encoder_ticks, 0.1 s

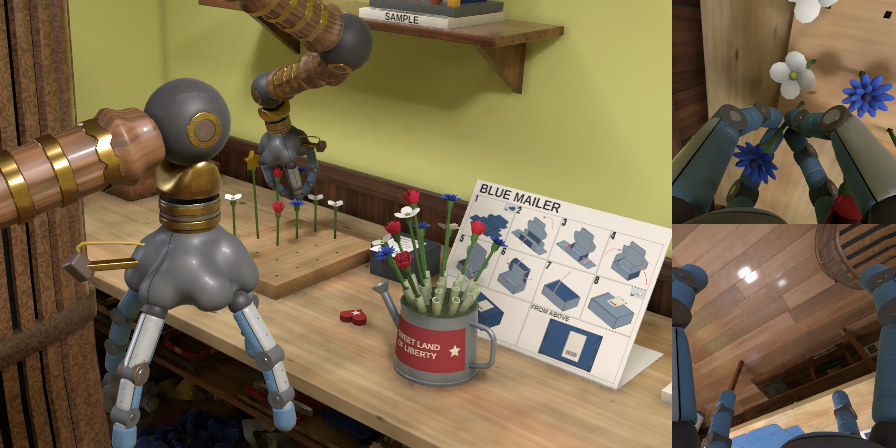R joints 66 61 -97 130 63 -103 -27, 497 -232 327, 0 0 -100, 0 100 0, 195, tips 0 -110 179, 109 0 179, 0 109 179, -109 0 179. L joints 68 64 106 75 -46 -64 -27, -100 938 123, 7 33 -94, 68 -70 -20, 10, tips 0 15 179, 16 0 179, 0 -15 179, -14 0 179. Torso joints 580. Camera 1037 -911 816, -46 82 -34, 87 49 2
2798,2738,941,3526,2761,873,1737,195,0,-110,179,109,0,179,0,109,179,-109,0,179,2821,2777,3257,2901,1520,1315,1744,10,0,15,179,16,0,179,0,-15,179,-14,0,179,580

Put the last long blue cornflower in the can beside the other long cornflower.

2798,2738,941,3526,2761,873,1737,195,0,-110,179,109,0,179,0,109,179,-109,0,179,2821,2778,3257,2901,1520,1315,1743,2,0,10,179,11,0,179,0,-10,179,-9,0,179,580
